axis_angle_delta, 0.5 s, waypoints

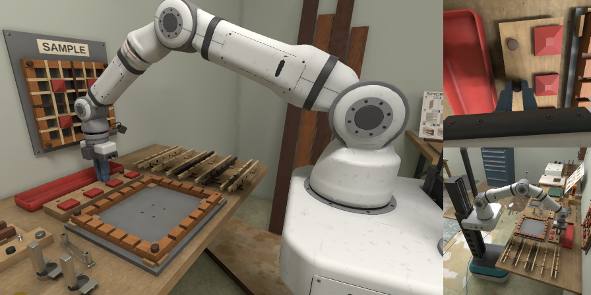R 744 -31 32, 0 0 -100, -99 14 0, 15. Base. Camera 163 481 361, 31 -90 -31, -94 -33 1

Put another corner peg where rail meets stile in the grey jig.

position: 0.0 0.0 1.7; rotation: 0.35 -0.81 -0.47 0.4; gripper: 0.0
base: 0.0 0.0 0.1
